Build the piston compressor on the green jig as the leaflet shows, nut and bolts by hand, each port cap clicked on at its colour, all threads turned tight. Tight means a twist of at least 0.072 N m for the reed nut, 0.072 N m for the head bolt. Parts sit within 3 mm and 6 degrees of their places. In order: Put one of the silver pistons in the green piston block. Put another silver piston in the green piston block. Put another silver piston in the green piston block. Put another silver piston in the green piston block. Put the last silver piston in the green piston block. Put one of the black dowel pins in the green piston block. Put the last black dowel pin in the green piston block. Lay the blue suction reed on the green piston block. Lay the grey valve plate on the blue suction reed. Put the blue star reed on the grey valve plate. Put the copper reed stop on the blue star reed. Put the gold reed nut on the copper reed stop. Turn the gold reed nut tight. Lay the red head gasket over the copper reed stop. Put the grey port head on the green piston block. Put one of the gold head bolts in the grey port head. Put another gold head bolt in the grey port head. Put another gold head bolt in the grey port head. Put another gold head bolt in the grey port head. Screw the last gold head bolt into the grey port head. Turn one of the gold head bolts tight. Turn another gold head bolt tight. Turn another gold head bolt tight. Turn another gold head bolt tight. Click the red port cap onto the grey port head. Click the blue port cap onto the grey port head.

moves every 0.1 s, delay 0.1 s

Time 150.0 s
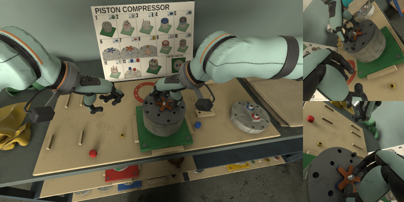C552 R511576314503600501411502545010t514523591i515554592m505537556e602526287 L472572306500600500416500446013t514479591i514443592m505464562e383540273 E499537

Rt500496501i500503500 L506544495501489500500
Rt499495500i499507500m500500502 L506543495500490500500
R501497499t499497499i499505500m500500504 L506541495500490500500
R504489500t500499499m500500505 L505532495501492501500
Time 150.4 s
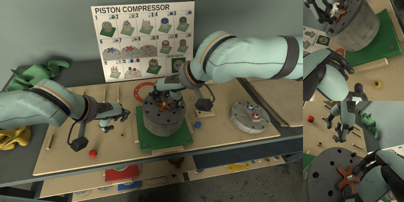C552 R511576314503600501411502545018t514518591i514560591m505537558e602526287 L475595304501600500427500432013t514479591i514443592m505464562e385555274 E499537

R510481500500499500500m500500504 L504522496501494501500
R523480501500497500500 L502511498
R536483503500496501500m500500502 L501502499
R542484504499496502500 L501499499
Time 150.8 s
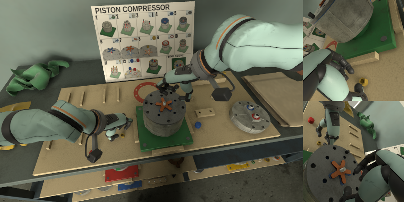C552 R518569315503600501409502542018t514518590i514561591m505537561e606523283 L476601303500600500431500428013t514479591i514443592m505464562e387560274 E499537

R543483505499495501500 L501499499500500500500
R542484505500495501500
R539485504499496501500
R531488503499497500500
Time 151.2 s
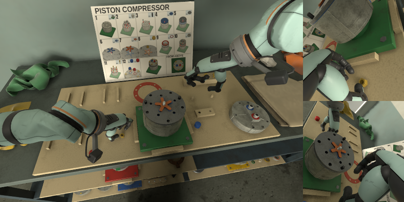C552 R537563317500600501407500536018t514518590i514561591m505537563e618523270 L476601303500600500431500428013t514479591i514443592m505464562e386561274 E499537

R522491502500497500500
R512494501
hold
hold
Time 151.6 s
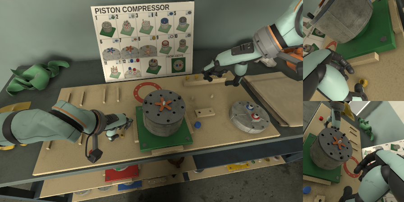C552 R545560318499600500405499532018t514518590i514561591m505537563e621523264 L476601303500600500431500428013t514479591i514443592m505464562e386561274 E499537

hold
hold
L500505500
L500512501
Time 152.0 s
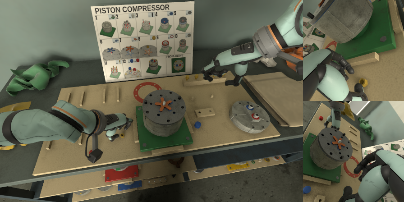C552 R545560318500600500405500533018t514518590i514561591m505537563e621523264 L476602303500600500431500428013t514479591i514443592m505464562e386561274 E499537

L500513500
L499510499
L499505499
hold
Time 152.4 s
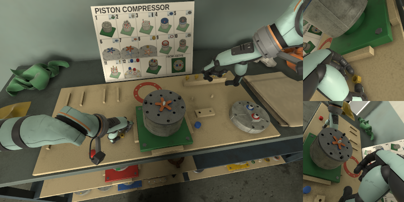C552 R545560318500600500405500533018t514518590i514561591m505537563e621523264 L476607304500600500431500428013t514479591i514443591m505464562e387565273 E499537

hold
Lt500497500i500502501
Lt500495500i500505501
hold
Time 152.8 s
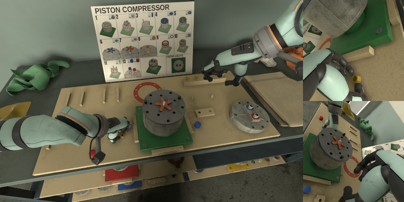C552 R545560318500600500405500533018t514518590i514561591m505537563e621523264 L476607304500600500431500428012t514478591i514443591m505464562e387565273 E499537

Li500505500
Lt500498500i501505500
Li501505500
Lt500498500i500505501
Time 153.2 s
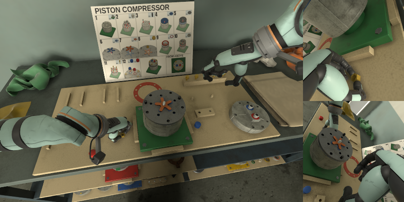C552 R545560318500600500405500533018t514518590i514561591m505537563e621523264 L476607304500600500431500428005t515474591i515450591m505464562e387565273 E499537

Lt500501500i500501500
Lt500498498i500502498m500500499
Lt501495497i501504497m500500497
Lt501494497i501505497
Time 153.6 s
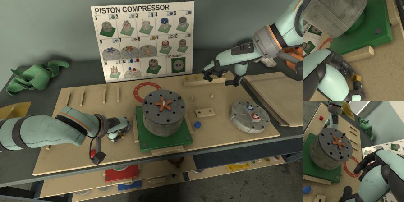C552 R545560318500600500405500533018t514518590i514561591m505537563e621523264 L476607304500600500431500428004t514474590i515451591m505464562e387565273 E499537

Lt501493498i501506498m500500497
Lm500500497
hold
Lm500500497
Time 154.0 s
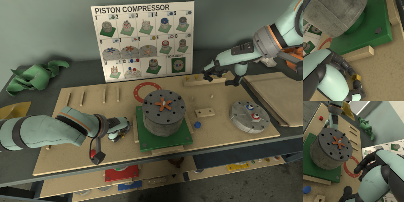C552 R545560318500600500405500533018t514518590i514561591m505537563e621523264 L476607304500600500431500428003t515473590i515451591m505464557e387565273 E499537

hold
L500497499
L500492499500499500500m500500498
L502481500500497500500
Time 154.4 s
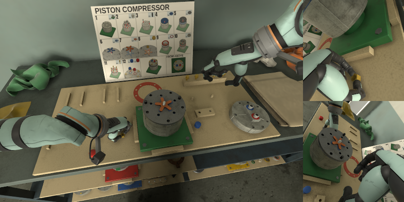C552 R545560318500600500405500533018t514518590i514561591m505537563e621523264 L476606304500600500431500427003t515473590i515451591m505464555e387564273 E499537

L505469501500493500500
L510458502500486500500m500499499
L514450503500481500500
L515447503500479500500
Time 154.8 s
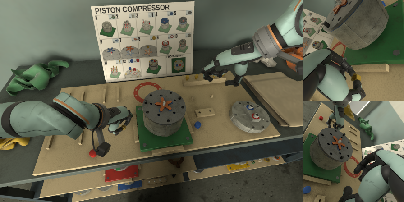C552 R545560318500600500405500533018t514518590i514561591m505537563e622523264 L480589305500600500447500415003t515473590i515451591m505463553e393553283 E499537

L517448504500479500500
L525456506500477500500
L534466509500476500500
L543482511500477500500
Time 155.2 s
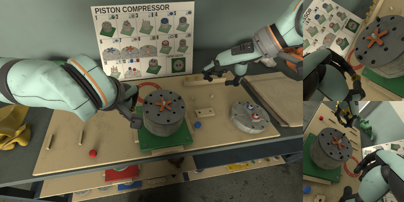C552 R545560318500600500405500533018t514518590i514561591m505537563e622523264 L489572308500600500475500403003t515473590i515451591m505463553e406536292 E499537

L546497512501479500500e564478516
L539504510501483500500e553490510
L528505507501488500500e538496505
L513503503501494499500
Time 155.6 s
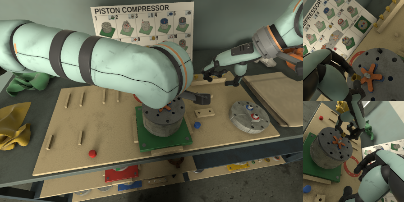C551 R545560318500600500405500533018t514518590i514561591m505537563e621523264 L508571313499600500505500400003t515473590i515451592m505463553e435523299 E499537

L503500500
hold
Li501507496
L499499498
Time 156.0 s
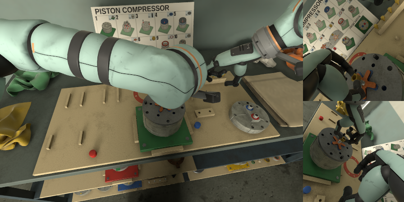C551 R545560318500600500405500532018t514518590i514561591m505537563e621523264 L509572313500600500507500400003t515473590i515451592m505463553e437523299 E499537

L498500498503500500500
L497502498505500501500
L497502498
L498501498501500500500
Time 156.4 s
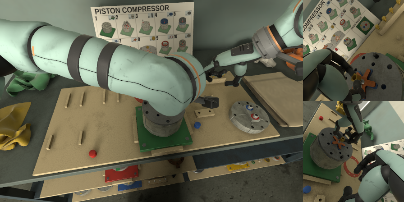C551 R545560318500600500405500533018t514518590i514561591m505537563e621523264 L509573313499600505507505400003t515473590i515451591m505463553e437523299 E499537

L499502499
L499504499
L499504499
L499504499
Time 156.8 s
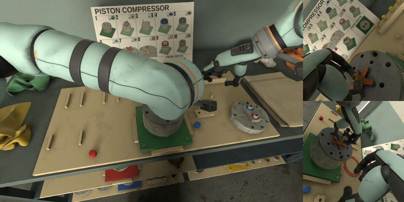C551 R545560318500600500405500533018t514518590i514561591m505537563e621523264 L508575313499600505507505400003t515473590i515451591m505463553e437524299 E499537

hold
hold
L500499499497523500500
L501498500494547500500
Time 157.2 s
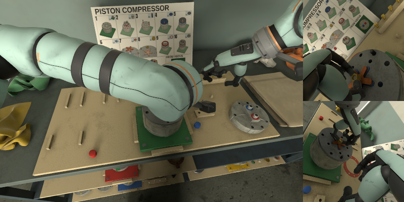C551 R545560318500600500405499533018t514518590i514561591m505537563e621523264 L509575313499600504501504400003t515473590i515451591m505463553e437524299 E499537

L499498501496554500500
L499498500499555499500e469554492
L500498499500555499500
L501499499500555499500
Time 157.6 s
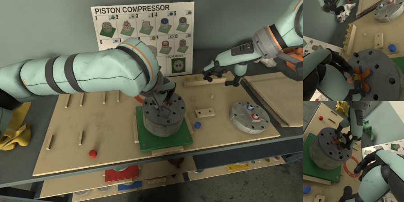C552 R545560318500600500405500533018t514518590i514561591m505537563e621523264 L509575313499600499428498431003t515473591i515451591m505463553e422546298 E499537

L501499499500555499500e502527496
L500498499500554499500
L500499499500554499500
L500499498500552499500e528503506
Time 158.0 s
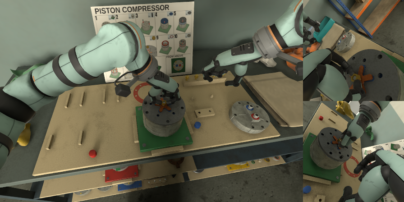C552 R545560318500600500405500533018t514518590i514561591m505537563e621523264 L510575313499600499400499507003t515473591i515451591m505463553e422557297 E499537

L500498498500541499500
L500498499500527500500t499496498i501506497
L499498499501508500500t500499499i500502499
L498498499501490500500t500501500i500499500
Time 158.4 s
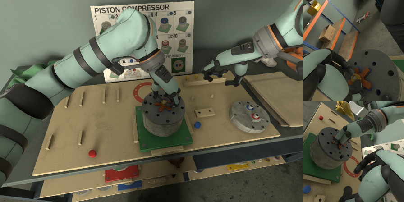C552 R545560318500600500405500533018t514518590i514561591m505537563e621523264 L510575313500600500417500556004t515473591i515452591m505463553e431557299 E499537

L497498499500469501500t500501500i500498500
L498499500500453501500t500502500i499498500e474504494
L498499500501447500500t500503500i499498500
L498498500501445499500i499497500e479491496
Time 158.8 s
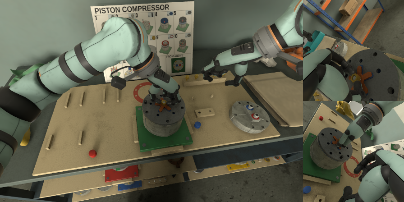C552 R545560318500600500405500533018t514518590i514561591m505537563e621523264 L510575313499600500400499497008t515475591i515449592m505463553e422556297 E499537

L498498499501445499500
L498498498500446499500t500499500i500498500m500501503
L498498498500446499500t500499500m500500505e511469506
L498498498500446500500t500497500i501503500m500501509
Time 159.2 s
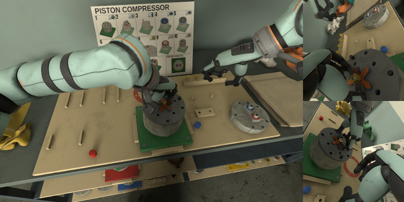C552 R545560318500600500405500533018t514518590i514561591m505537563e621523264 L509575314500600499428499431009t515476591i515446592m505463555e419549297 E499537

L499498498501445500500t500495500i501505500
L499498498501448500500m500500504
L499497499501465501500t500501500i500505500
Li500505500
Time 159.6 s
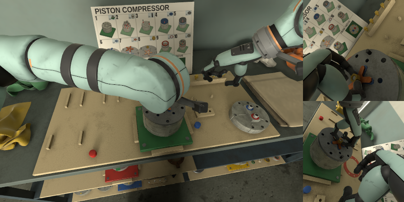C551 R545560318500600500405500533018t514518590i514561591m505537563e621523264 L509575313501600500497500400004t515474591i516450592m505464562e432529300 E499537

L499498499499516500500t500499498i500502498e486523502
L499499499499542500500t501495497i501503497m500500498
L499500500500553500500t500493497i501506496m500500497
L500499499500555499500t500494498
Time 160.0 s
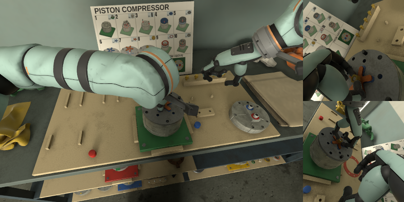C552 R545560318500600500405500533018t514518590i514561591m505537563e621523264 L509575313499600499453499412004t515474590i515452591m505463561e424541299 E499537

L500498499500555499500t500493498i501507497m500500497
L500499500500555499500m500500497e490535493
L500499499500555499500
L500499499500555499500m500500497e513520500
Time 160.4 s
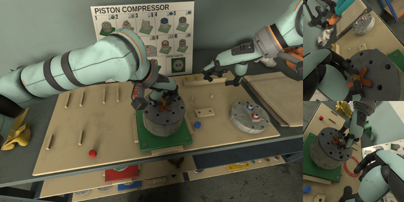C552 R545560318500600500405500533018t514518590i514561591m505537563e621523264 L510575313499600499406499466003t515473590i515452592m506463558e419552297 E499537

L500499499500555499500
L500499499500553499500
L500498498499542499500m500500498
L500498499499527499500t500496498i501506497
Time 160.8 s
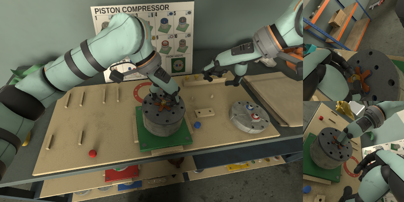C552 R545560318500600500405500533018t514518590i514561591m505537563e621523264 L510575313499600500410499543003t515473590i515451592m506463555e427557298 E499537

L499499499500508499500t500498499i500502499m500499500
L499499499500491500500t500501500i500499500m500500501
L498499499500470500500t500501500i500498500e483507496
L498499500501453500500t500502500i500498500
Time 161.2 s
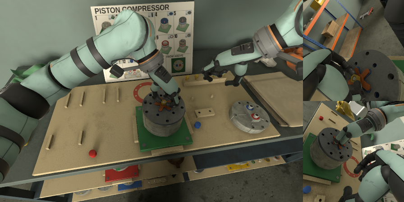C552 R545560318500600500405500533018t514518590i514561591m505537563e621523264 L510575313499600500407500537005t515474590i515450592m506463555e427557298 E499537

L498498500501447500500t500503500i500497500e474498494
L498498499500446499500t500504500i499497500
L498498499500446499500t500502500
L498498499500446500500t500499500i499497500m500500502e500476504
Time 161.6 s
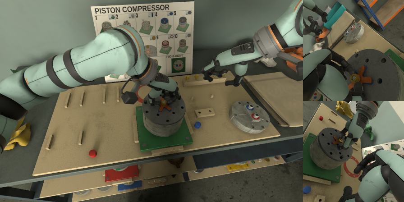C552 R545560318500600500405500533018t514518590i514561591m505537563e621523264 L510575314499600499406499466010t515477590i515447592m506463555e419554297 E499537

L498498498500445500500m500500505
L499498498501445499500t500498500i501504499m500500507
L499497498501446500500t500495500i501506499
L499497498501449501500
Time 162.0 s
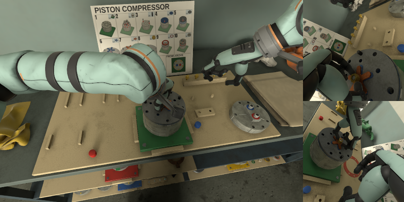C552 R545560318500600500405500533018t514518590i514561591m505537563e621523264 L509575313501600499462500407008t515476590i515447592m506464561e424539299 E499537

L499497498501464501500t500498500i501505500
Lt500501499i500501499
L499499499499517500500t500498498i500503498m500500499e485525502
L499499500499543500500t501495497i501505496m500500497
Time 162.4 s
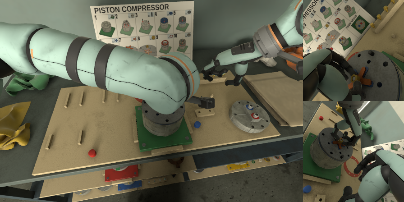C552 R544560318499600500405499533018t514518590i514561591m505537563e621523264 L509575313500600500498500400005t514474590i515450592m506463562e435524299 E499537

L498499500500552500500i501506497
L499499499500555500500t500494498i501506498m500500497
L501499499500556499500m500500497
L501499500500555499500i501507497e489537493
